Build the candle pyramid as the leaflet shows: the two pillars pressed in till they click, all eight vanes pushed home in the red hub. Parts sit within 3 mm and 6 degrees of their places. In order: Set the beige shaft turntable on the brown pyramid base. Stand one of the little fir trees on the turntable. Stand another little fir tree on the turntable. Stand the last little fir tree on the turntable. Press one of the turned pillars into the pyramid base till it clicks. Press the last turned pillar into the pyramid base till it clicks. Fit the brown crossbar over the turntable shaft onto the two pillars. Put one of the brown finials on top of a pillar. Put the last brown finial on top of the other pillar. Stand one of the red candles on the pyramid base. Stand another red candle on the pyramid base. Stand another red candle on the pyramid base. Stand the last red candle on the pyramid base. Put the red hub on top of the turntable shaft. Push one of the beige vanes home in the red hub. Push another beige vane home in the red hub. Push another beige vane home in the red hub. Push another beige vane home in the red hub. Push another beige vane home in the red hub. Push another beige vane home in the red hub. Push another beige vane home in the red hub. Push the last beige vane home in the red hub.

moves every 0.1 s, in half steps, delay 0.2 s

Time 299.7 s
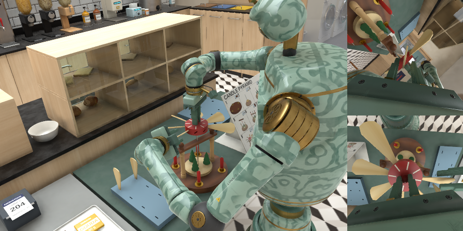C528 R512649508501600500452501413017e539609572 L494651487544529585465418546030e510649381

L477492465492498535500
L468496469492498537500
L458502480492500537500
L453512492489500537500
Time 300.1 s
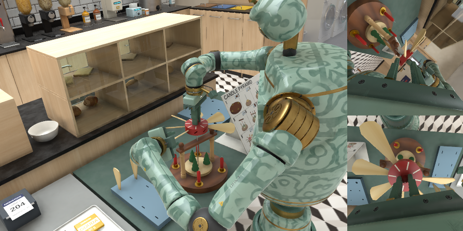C528 R512649508501600500452501413017e539609572 L489648478536540584481415549030e509644374

L453518505489500537500
L456520512489500537500
L458522515487502538500e488500530
L460522517486502537500
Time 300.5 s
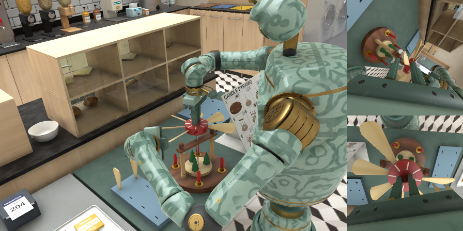C528 R512649508501600501452501413017e539609572 L481650477525553581501416554030e506642375

L461524518485504535500
L462526520483504534500
L463524522483504534500
L463524522483506534500
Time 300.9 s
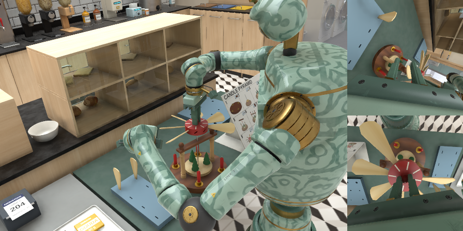C528 R512649508501600501452501413017e539609572 L472655480512565575523425562030e503641381

L465524523482506535500
L466526522481506533500
L466526522479508532500
L468528521479508532500
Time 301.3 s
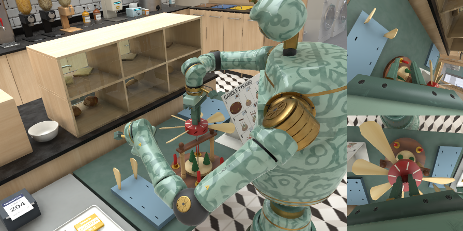C528 R512649508501600501452501413017e539609572 L463661485496576565545443569030e500640390

L468528521478508530500
L469528519475508530500
L469528519475510530500
L471530518476510527500
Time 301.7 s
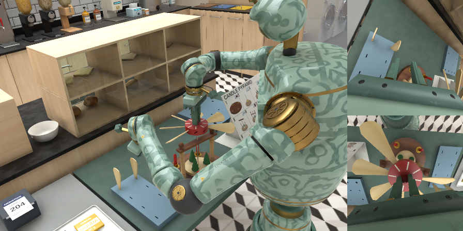C528 R512649508501600501452501413017e539609572 L456667490482583553560466573030e498638399

L474530516476510524500
L480530513478508523500
L486528508484506518500
L492522506489504512500
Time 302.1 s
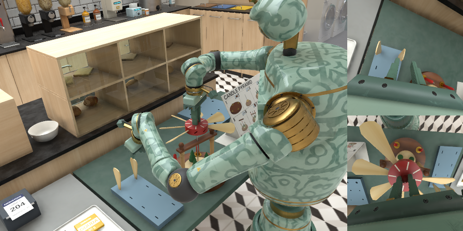C528 R512649508501600501452501413017e539609572 L450674493470586540569491572030e497637407

L495512504
hold
hold
hold
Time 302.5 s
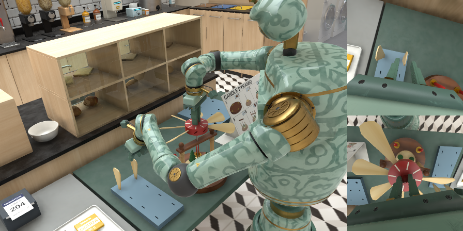C528 R512649508501600500452501413017e539609572 L448678494465587535571501570030e497637410

L501514502
L498532504
L493546508
L490552510
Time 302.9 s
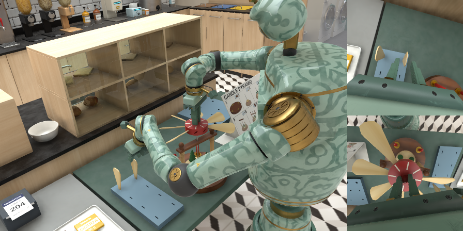C528 R512649508501600500452501413017e539609572 L447681495465587535571501570030e498638411

L490558510
L490558510
L492548509
L495536507
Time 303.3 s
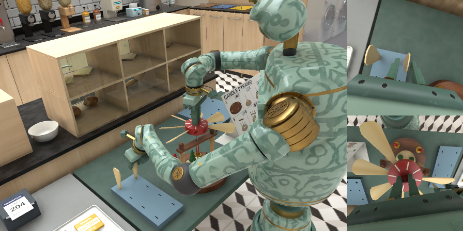C528 R512649508501600501452501413017e539609572 L445693497465587535571501570030e500641415

L497520502
hold
hold
L503500500
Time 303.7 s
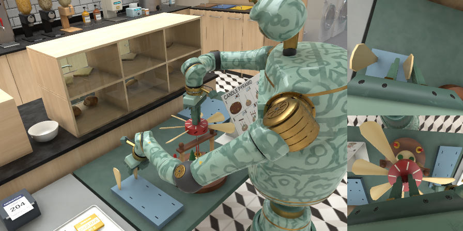C528 R512649508501600500452501413017e539609572 L444698498465587535571501570030e501642418

L501500502500498500470
hold
L500498500500500500500
hold
hold
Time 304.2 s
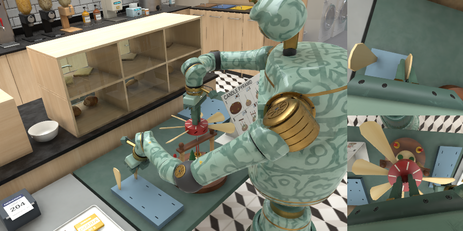C528 R512649508501600500452501413017e539609572 L444698498464587535571501571002e502642418

hold
R502498499501510502500 L502484499
R502498499501520502500 L500468500
R502498499500526500500 L500450500
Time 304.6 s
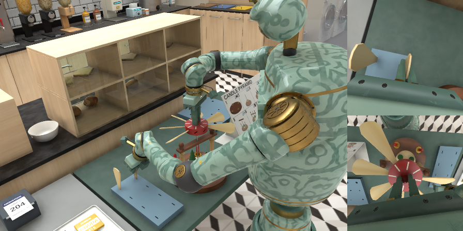C528 R512649508501600501451501413017e539609572 L444698498465587535571501570002e502642418

R500498500500526500500 L503442500502498499500
R500498500500526500500 L504446499508496491500
R502500499500528500500 L507454499517492483500
R500500497500530500500e498494501 L512458496525492477500
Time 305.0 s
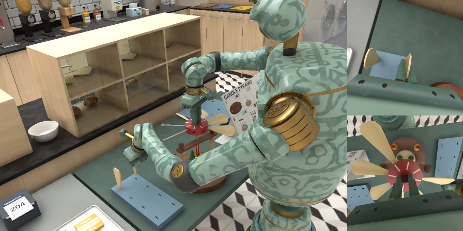C528 R512649508500600501436501423017e539610571 L444687498465586536570499571002e500640416

R500498497501530502500 L518462491526490474500
R500498500501530502500 L523464487526490472500
R500498500500530500500 L526464484525490470500
R502500499500528500500e500500500 L529466482525492470500
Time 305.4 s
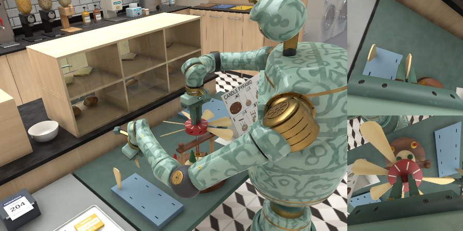C528 R512649507500600501421500439017e539610571 L447679497476584548563476574002e499640411

R502500499500528500500 L531468481522492470500
R503498500500528500500e501494502 L531470481521492468500
R501498502500526500500 L532472479521492468500
R500498500501524502500 L533472481519494467500
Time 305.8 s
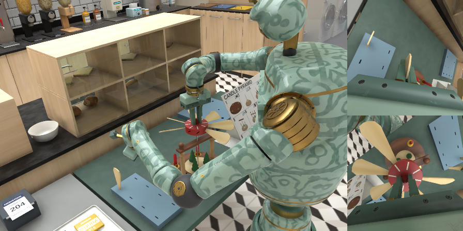C528 R512649507500600501410500457017e539610571 L453672493490579560551452571002e499641403

R502498499501522502500 L535472480519494467500
R502498499500514500500 L536474481518494465500
L540474483518496465500
L542474485515496465500
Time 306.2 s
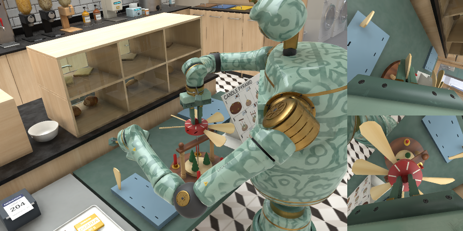C528 R512649507499600501404499472017e539610571 L460666489504570571533432566002e501643395

L540476486515498465500
L542476489514498463500
L545478492514498463500
L546478497511500463500
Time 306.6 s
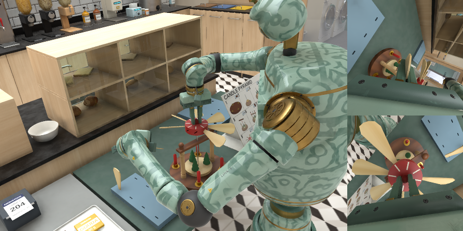C528 R512649507500600501404500473017e539611571 L468661486519559579512419558002e503644389

L547480501511500463500
L548482505510502461500
L546486509508502463500
L542488515508504465500
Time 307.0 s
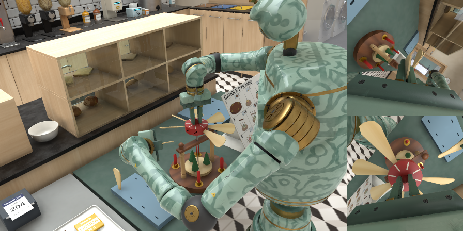C528 R512649507499600501404500473017e539611571 L478657486532546583489415551002e506646386

L538490516508504468500
L532494515506502475500
L526496513503502485500
L515496509
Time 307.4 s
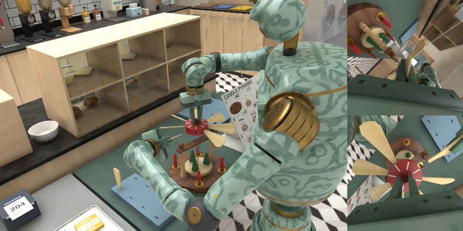C528 R512649507499600501404500473017e539611571 L486655489543532584470417547002e508648387

L505498503
L501500502500500500500
L502500499
hold
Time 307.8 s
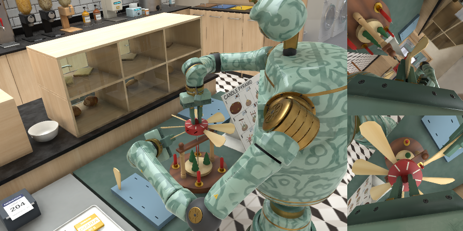C528 R512649507499600501404500473017e539611571 L489655490545529584466418547002e508649388

hold
L504498502500498500500
L508498504500496503500
L512498506
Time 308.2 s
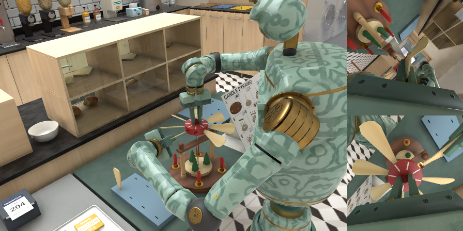C528 R512649507499600501404500473017e539611571 L489655490545529584466418546002e509649388

L513498507
L517498512
L520498515
L522500515
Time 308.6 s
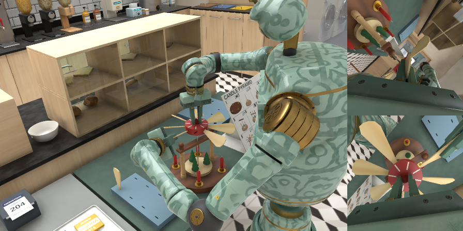C528 R512649507499600501404500473017e539611571 L492654492543530585466418546002e510650387

L522498515
L515498509
hold
L502500503
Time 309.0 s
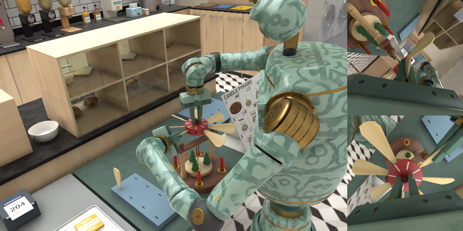C528 R513649508500600501404500473017e539610571 L495654495543530585466418546002e510651388

hold
L504498502500500500528
L504498502
hold
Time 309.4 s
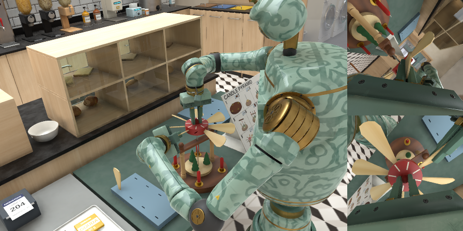C528 R512649508500600501404500473017e539610571 L495654495544530585466418546002e510651389

L500500500
hold
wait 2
L498492484
L492484468
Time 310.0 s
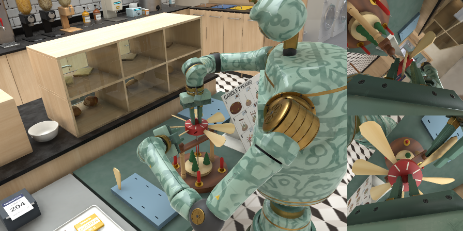C528 R512649507499600501404500473017e539611571 L496654495543530585466418546030e511651389

L488476446
L486472437500500503500
L483474440498498514500
L478482451496498527500
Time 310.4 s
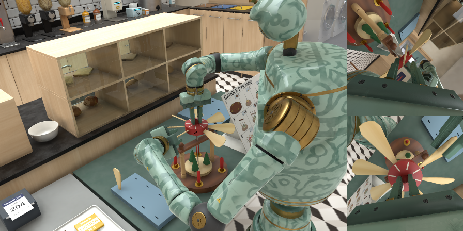C528 R512649507499600501404500473017e539611571 L494651487543530585466418546030e510650383

L472492458493498533500e496482470
Re498492501 L461496464490498536500e494482479
L453502471490500536500
L447508478489500537500
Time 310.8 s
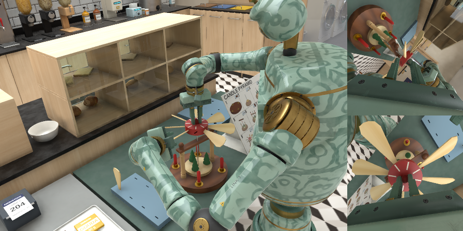C528 R512649507500600501404500473017e539611571 L488648477535540585481415549030e510645374

L447516488489500537500
L445518492489502537500
L446520497487502536500
L446522500485502535500
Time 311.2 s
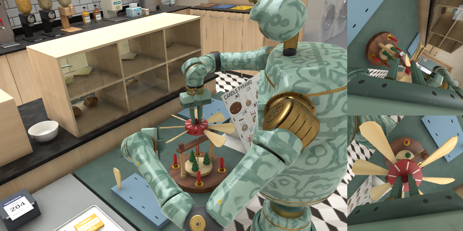C528 R512649507499600501404500473017e539610571 L476651473521556580507417556030e506641374

L446522502485504535500
L448522506483504534500
L449524507483504534500
L449526507482506535500
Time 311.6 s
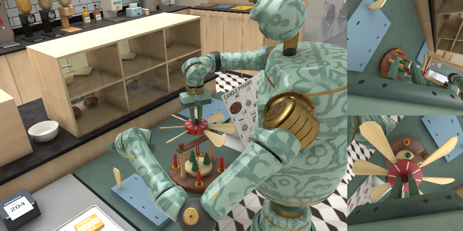C528 R512649507499600501404500473017e539610571 L464655473508568573529428563030e503639379

L449526507481506533500
L451526509479506532500
L451526509479508532500e489502537
L451528509479508532500
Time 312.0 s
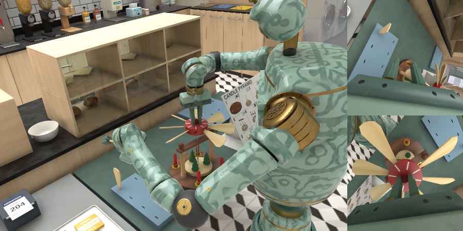C528 R512649507499600501404500473017e539610571 L455660475495576565545444569030e500638383

L451528509478508530500
L453528509477508529500
L456532509475510530500
L459534510474510528500
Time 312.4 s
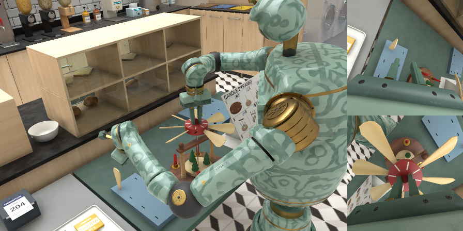C528 R512649507500600501404500473017e539610571 L444666476482583553560466573030e498638391

L463534509476508524500
L468532508479508522500
L478530507484506518500
L487524506489504512500
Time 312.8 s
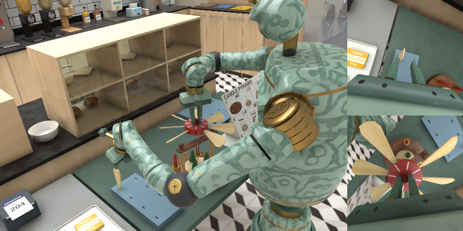C528 R512649507499600501404500473017e539610571 L435674478468587539570493572030e496637401

L494514502
hold
hold
hold
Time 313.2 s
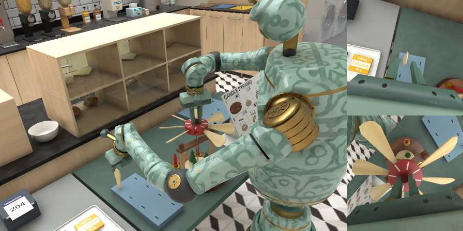C528 R512649507500600501404500473017e539610571 L433678479465587535571501570030e496637403

L500514503
L496530508
L493546511
L490552510
L490558510
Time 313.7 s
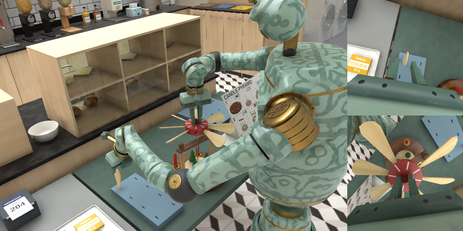C528 R512649507499600501404500473017e539610571 L432681480465587535571500570030e497638405

L490558510
L493550511
L495538507
L497520502
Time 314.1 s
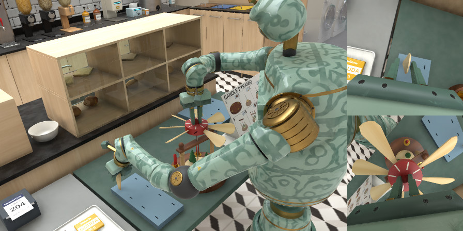C528 R512649507499600501404500473017e539610571 L430693482465587535571500570030e498640410

hold
hold
hold
L502498499500500500470
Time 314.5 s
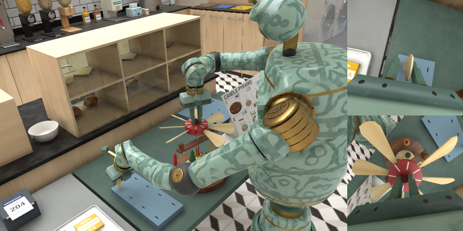C528 R512649507499600501404500473017e539610571 L429698483465587535571500570030e499640414

hold
hold
hold
hold
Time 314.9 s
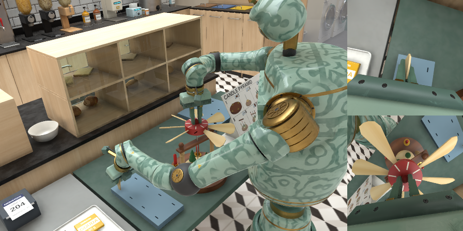C528 R512649507500600501404500473017e539610571 L429698483465587535571500570002e499640413

hold
R502500499500512500500 L500484500
R502500499500522500500 L502468499
R502498499500528500500e500498500 L502448499
R500498500500530500500 L503440500502500499500
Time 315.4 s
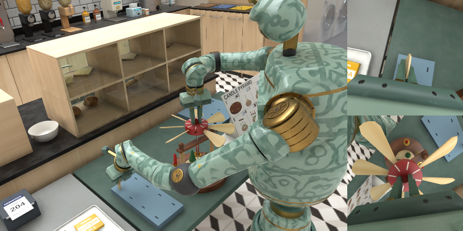C528 R512649507500600501402500479017e539611571 L429696483465587535571500570002e499640412

R500498500500532500500e500496500 L507442502509496493500
R502500499500532500500 L514452502517492483500
R502498499501534502500e499498498 L523456500524492476500
R503498500500534500500e499492498 L532458498527492473500
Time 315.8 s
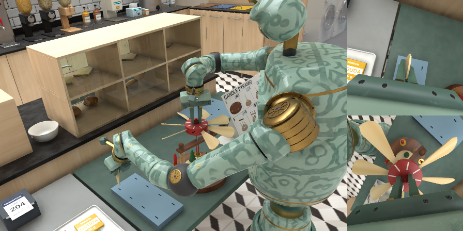C528 R512649507500600501400500498017e539610571 L429686483466586537570497571002e497638410

R501498502500534500500 L539460497526490472500
R500498500500532500500 L543464496525490470500
R500498500500532500500 L546466497522492470500
R502500499500530500500 L549468497523492468500
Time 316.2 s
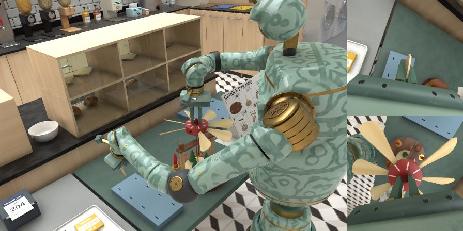C528 R512649507499600501402499522017e539610571 L435677483478584550562473573002e497638404

R503500500500528500500 L549470497523492468500
R503498500500526500500 L552472497522494467500
R500498500500516500500 L552472497519494467500
L553474499518494465500
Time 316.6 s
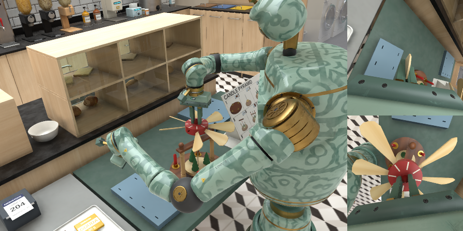C528 R512649507500600501410499543017e539612571 L445670482492578562549449570002e499640397

L553476499518494465500
L554476500517496463500
L555476502517496463500
L555476502515496465500
